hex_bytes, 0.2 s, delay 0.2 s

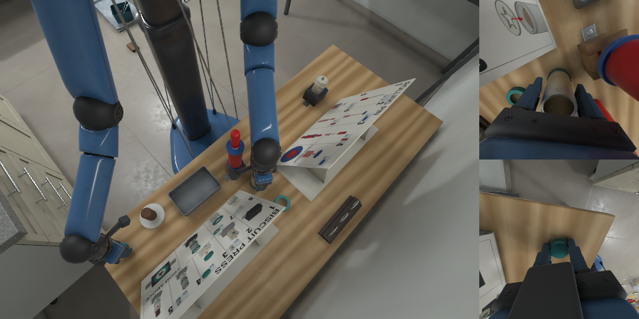R -362 828 18, 0 100 0, -90 0 45, 36. L 77 791 244, 0 100 0, -19 0 98, 64. Base. Camera 842, 2 93 37, 100 -2 0

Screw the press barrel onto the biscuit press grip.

800800800800800800FFF8008008008008008008DC800800800
